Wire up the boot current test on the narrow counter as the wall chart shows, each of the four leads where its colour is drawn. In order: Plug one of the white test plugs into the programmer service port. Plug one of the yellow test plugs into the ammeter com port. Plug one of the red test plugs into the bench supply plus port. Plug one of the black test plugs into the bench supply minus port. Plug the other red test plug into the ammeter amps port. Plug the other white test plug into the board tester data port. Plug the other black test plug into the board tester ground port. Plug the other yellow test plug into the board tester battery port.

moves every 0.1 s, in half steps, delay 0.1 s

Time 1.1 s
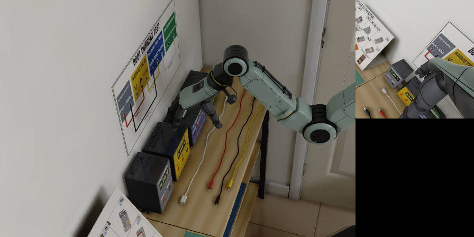C544 R491773518500600500400500506115t519487648i527625649m505626650r484626645e584774511

hold
Rm500498500
Ri497500500m500477498r500488501
Ri495500500m501448482r500451492
Ri493500499m502435455r502430465
Rm502453450r503440438
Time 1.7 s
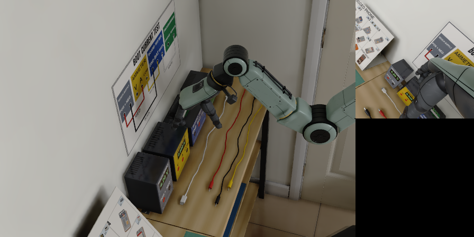C544 R491773518500600500400500506099t519487648i524624649m506586640r483592643e584774511

Rm502480464r504472445
hold
Rm500498492r500500491
Ri500501500m500500494
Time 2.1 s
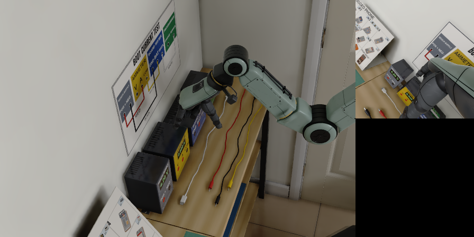C544 R491773518500600500400500506081t520487647i520621650m508553595r487548582e584774511

R509508491500504500500t500503501i500497500m500500496
R523520479498512501500t500507501i500494500r500500499
R539534465498520501500t500510501i500491500
R552546455498526501500t500511500i500490500
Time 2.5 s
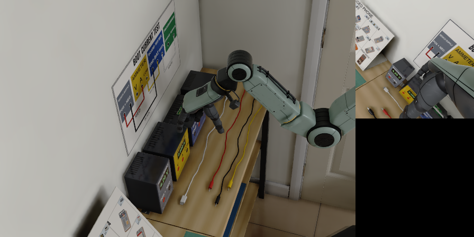C544 R494776515499600499401500512073t520492649i520616650m508553590r487548580e586776509

R557552448498528501500t500510500i500490500
R559554447496530502500t500510500i500489498
R559554447496530502500t500510500i500489492
R558556445498530501500t500510495i501490486
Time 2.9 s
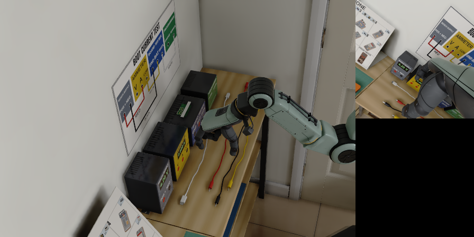C544 R507788503497600497406499534053t520505649i520601649m508553590r487548580e601786501

R558554445498530501500t501511488i502491483
R561554446497530499500t501510484i502491488
R561554446496530500500t501507487i501491495
R559556447496530502500t501507491i501490499
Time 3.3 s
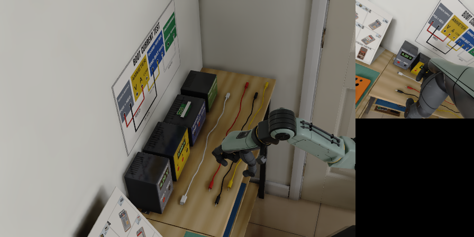C544 R520800491495600496417498555032t521519635i522588631m508553590r487548580e617793495

R558556445496530502500t501508495i501495500
R560554444497530499500t501510498i501495500
R559554447497530499500t500508499i500496500
R556552448496528500500t500506500i500496500
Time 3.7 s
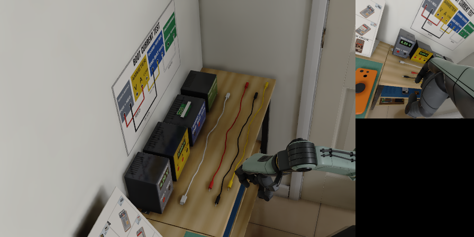C544 R533812479493600495432498574018t522529629i523580631m508553590r487548580e630796493

R546544457496524500500t500501500
R534532469497518499500t500501500
R520518482499510498500t500502500
R507506492t500501499i500498499
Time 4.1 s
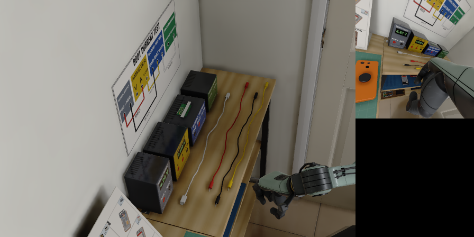C544 R543821470491599495445499584013t522533629i523577631m508552590r487548580e636796493

Rt501505497i501493497m500500497r500500497
R498500501t500500499i500499500m500500499r499500500
Rt500504499i500497499m500500498r500500499
R500500500t500499502i499504502m500500502r500500502
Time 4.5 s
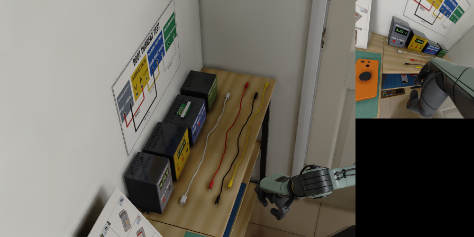C544 R543821470491599495446500584008t522536627i524574629m508552588r486548578e636796493

Rt500500501 B500500499
B503500493
Ri500501500 B508500483
B513500472
B517499461
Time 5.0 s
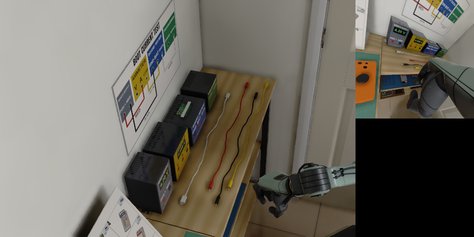C544 R541821473491599495448499585010t522536628i523577631m508552590r487548580e634796493

R497502504 B520499452
B523499447
B525499443
B526499440
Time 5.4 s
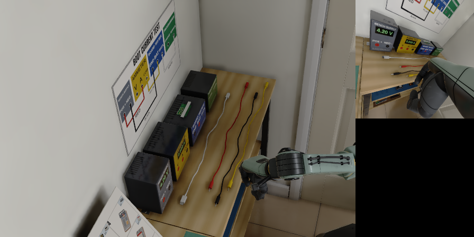C544 R530821492491599496460500592010t522536628i524577631m508552590r487548580e625796500

R498500501 B527498440
B526499442
B523499448
B520499454
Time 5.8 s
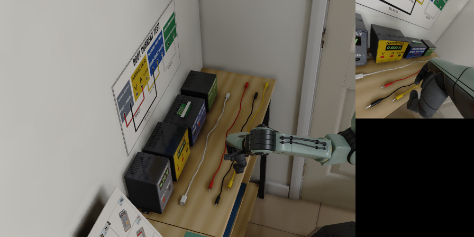C544 R519821520490599498478500597010t522536628i524577631m508552590r487548580e614796509

B517499462
B513499472
R500500497 B508500483
hold
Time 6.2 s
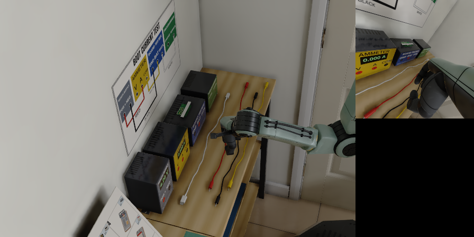C544 R515821539490599499490500599010t522536628i524577631m508552590r487548580e608796517

hold
R502498497
hold
hold
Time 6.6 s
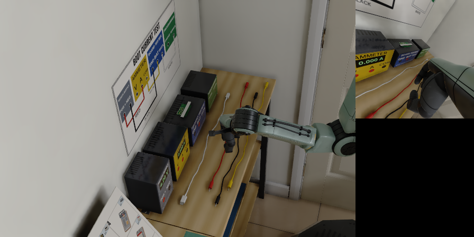C544 R515821540490599499491500600010t522536628i524577631m508552590r487548580e607796517

hold
hold
hold
E510503
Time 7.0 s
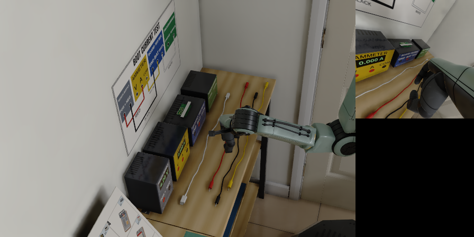C544 R514821540490599499491500600010t522536628i524577631m508552590r487548580e607796517

E535509
E565516
E586521
E587522
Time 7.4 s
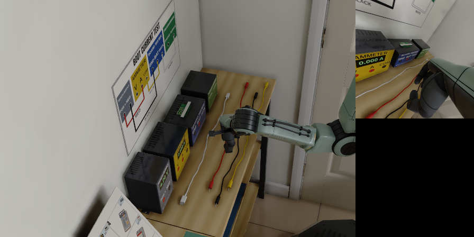C544 R515821540490599499491500600010t522536628i524577631m508552590r487548580e607796517

E567517
hold
hold
hold
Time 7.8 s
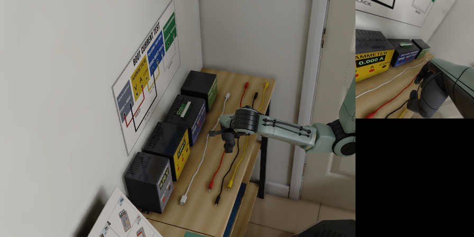C544 R515821540490599499491500600010t522536628i524577631m508552590r487548580e607796517

hold
hold
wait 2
R486508485501502502500
R470518465500506504500
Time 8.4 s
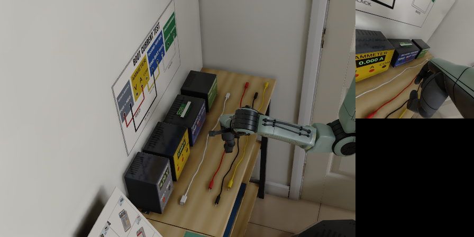C544 R515821540490599499491500600010t522536628i524577631m508552590r487548580e607796517

R455524448498510505500
R444528438499510507500
R439530434499510507500
R441530433499512507500
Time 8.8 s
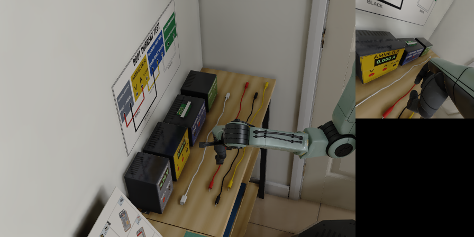C544 R505826529486599500497499600010t522536628i524577631m508552590r487548580e599795514

R441528433500512509500
R441526433500512509500
R443528436499510507500
R446530439499510507500
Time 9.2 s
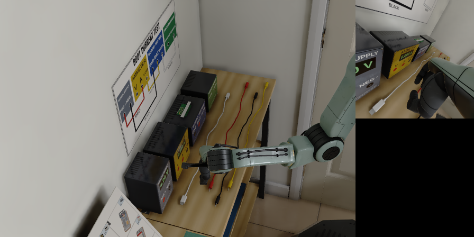C544 R491833514480598503507499600010t522536628i524577631m508552590r487548580e586790507

R448532443499510507500
R453530447499508507500
R461526456499506507500
R474520468498504505500
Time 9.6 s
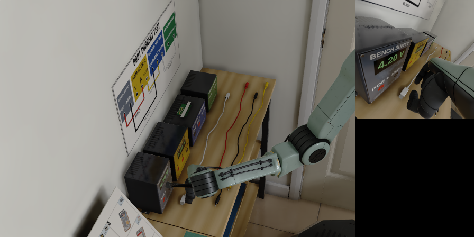C544 R480840502476597505515499599010t522536628i524577631m508552590r487548580e573783499

R488510484
hold
hold
hold
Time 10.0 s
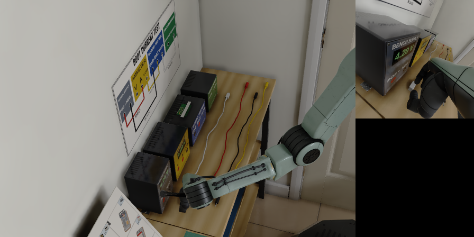C544 R476843497474596505517500599010t522536628i524577631m508552590r487548580e569779496

R496502502499494498500
R491502504500488496500
R488502508499480494500
R486504509498472492500
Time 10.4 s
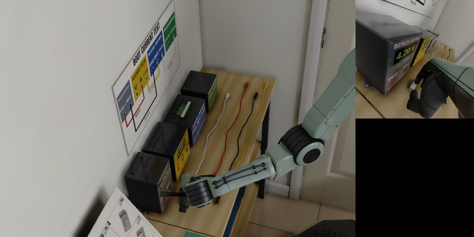C544 R475843497475597503512500599010t522536628i524577631m508552590r487548580e569780497

R486508509500470491500
R488510508501474493500
R491520504500482496500
R496528502499490498500
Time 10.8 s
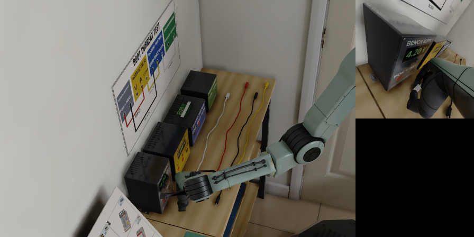C544 R472845499481598499491500600010t522536628i524577631m508552590r487548580e570781499

R500524500500494500500
R504516500502492499500
R509508500501482497500
R513502500500474496500
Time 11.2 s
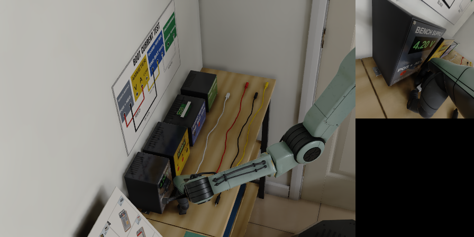C544 R472850499483599498484500599010t522536628i524577631m508552590r487548580e571782500

R513498500500470496500
R514500502501466497500
R515502504500464500500
R513500505500464500500
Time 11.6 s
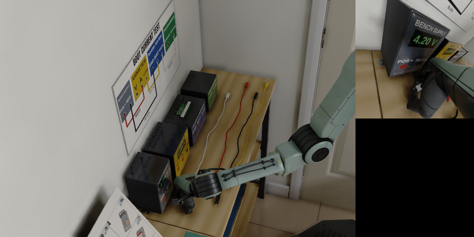C544 R475850499487599495462500592010t522536628i524577631m508552590r487548580e579787504

R512498507500466500500
R511500508499466503500
R511500508499464503500
R509500509500464500500
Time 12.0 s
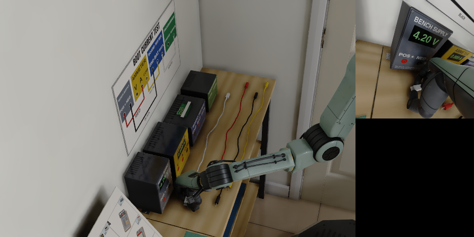C544 R478850500489599492438500578010t522536628i524577631m508552590r487548580e589791509

R509500509500466500500
R509500509498466501500
R507500510498468501500
R507500510500474500500
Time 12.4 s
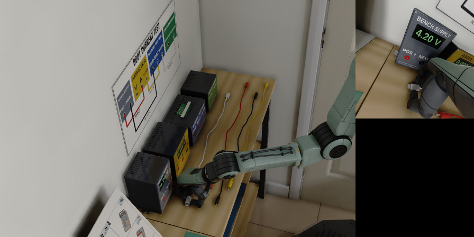C544 R480850502492599489419500558010t522536628i524577631m508552590r487548580e596794513

R507500510500484500500
R508502512500492500500
R505502515
R502500519
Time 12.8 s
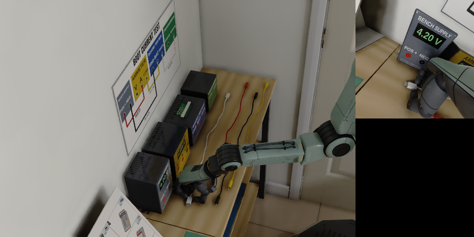C544 R482850504494599488411500546010t522536628i524577631m508552590r487548580e599795515

R500500513
hold
hold
hold
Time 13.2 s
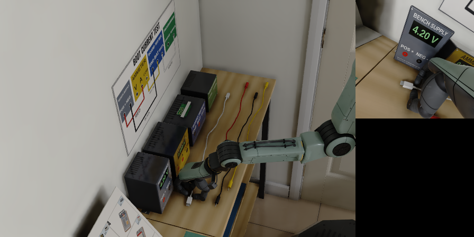C544 R482850507494599488411500546010t522536628i524577631m508552590r487548580e600795516

Rt500503500i500496500
Rt500505500i501495500
Ri501495500
Ri501495500
Ri500495500
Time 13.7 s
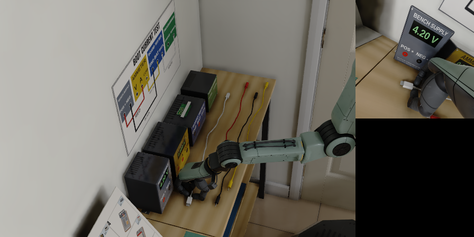C544 R482850507494599488411500546003t522540628i524572631m508552590r487548580e600795516

Rt500501500i500495500
Rt500503500i500495500
Rt500504500i501495500
R501502502t500500499i500499500
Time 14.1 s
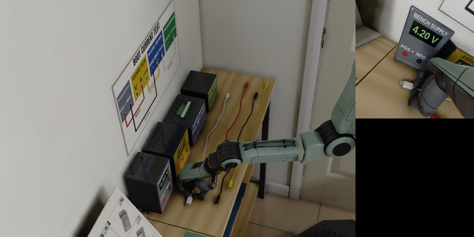C544 R482850507494599488411500546000t522542629i525567631m508552590r487548580e600795516

Rt501509496i502491495m500500498r500500498
Rt502518490i503483489m500499496r500500496
Rt503525486i505478485
Rm500500496r500500496
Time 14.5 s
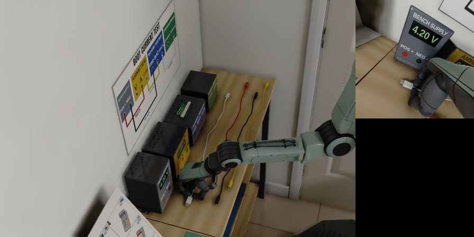C544 R482850507494599488411500546000t523544628i526563629m508552588r487549578e600795516

R499502498i504480487m500500496r500500497
Rm500500496r500500497
R500502500t504523486i505480486m500500496r500501497
Ri505479485m500500496r500501497
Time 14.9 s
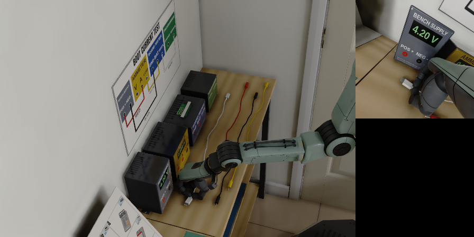C544 R482851507493599488411500546000t522545628i525562630m508552583r487549574e600795516

hold
Rm500500497r500501497
hold
Rm500501498r500501498
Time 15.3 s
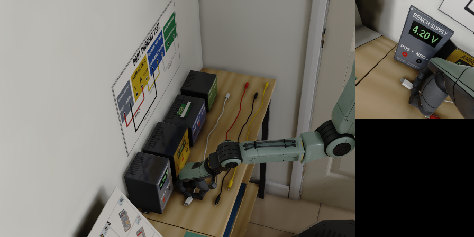C544 R482850507493599488411500546000t522545629i525562630m508552579r487550570e600795516

R500492500r500501498
R500478500
R505458506500502500500t504524485m500501499r500501499
R514438515500506500500
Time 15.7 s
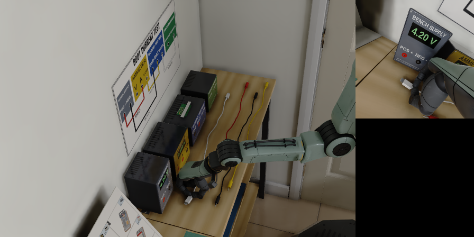C544 R482848507493599488411500546000t522545629i525562631m508553577r487551567e600795516

R521424525498510501500
R524416533498512501500
R526414536499514498500
R528416540499514498500
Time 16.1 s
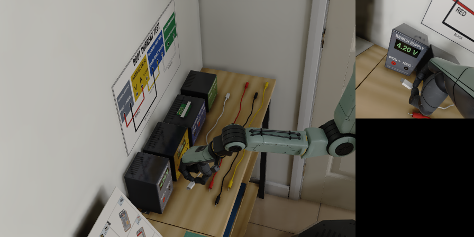C544 R486832512491599487415499552000t522546629i525563631m508554576r487552567e603796517

R530426550500516500500
R536440561500522500500
R542456573499526498500
R543472581499528498500
